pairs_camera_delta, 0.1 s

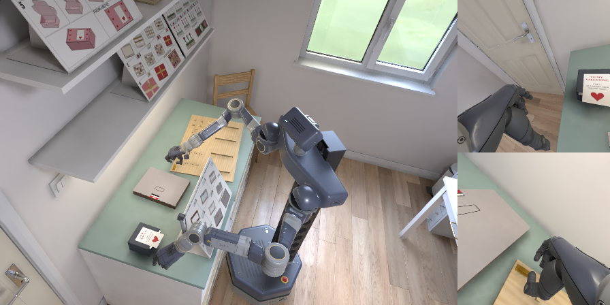R -332 65 1840, -16 69 70, -98 -20 -3, 13, tips 17 27 106, 17 65 107, 6 44 74, -10 40 66, -21 40 59. L -259 447 1266, -15 62 77, 90 -24 37, 62, tips 15 6 125, 15 -99 125, 6 -43 74, -9 -40 66, -21 -39 60. Base. Camera 1422, 9 -70 -70

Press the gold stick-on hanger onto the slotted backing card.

R: position x=+1 y=+1 z=+2 grip=-4 thumb thumb_x=+0 thumb_y=+1 thumb_z=+0 index index_x=+0 index_y=-1 index_z=+0 middle middle_x=+0 middle_y=+0 middle_z=+1 ring ring_x=+0 ring_y=+0 ring_z=-1 little little_x=+0 little_y=-1 little_z=+0 | L: position x=+0 y=+0 z=+0 rotation rx=+0.1 ry=+0.0 rz=+0.0 grip=-1 thumb thumb_x=+0 thumb_y=+0 thumb_z=+0 index index_x=+0 index_y=+0 index_z=+0 middle middle_x=+0 middle_y=-1 middle_z=+0 ring ring_x=+0 ring_y=+0 ring_z=+0 little little_x=+0 little_y=+0 little_z=+0 | base forward=+0 left=+0 turn_left=+0.0
